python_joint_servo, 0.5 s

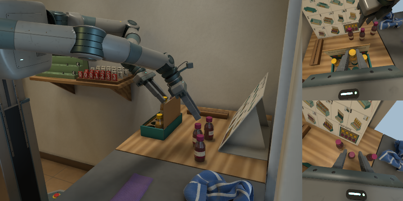R joints 84 -10 -111 56 -116 55 -110, 783 171 154, 52 10 -85, 19 -98 0, 47. L joints 79 61 -111 129 15 -59 88, 605 282 176, 71 -10 -69, -14 -99 0, 27. Torso joints 775. Base. Camera 941 -837 561, -32 89 -32, 94 33 -4
right.servo_j([1.468, -0.178, -1.934, 0.970, -2.019, 0.960, -1.926])
right.gripper.move(0.047)
left.servo_j([1.383, 1.059, -1.944, 2.254, 0.263, -1.033, 1.539])
left.gripper.move(0.027)
torso.move(0.775)
base.move(0.000, 0.000, 0.000)

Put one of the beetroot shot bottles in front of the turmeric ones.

right.servo_j([1.390, -0.208, -1.961, 0.871, -2.046, 0.900, -1.949])
left.servo_j([1.303, 1.043, -1.942, 2.199, 0.181, -0.993, 1.566])
left.gripper.move(0.025)
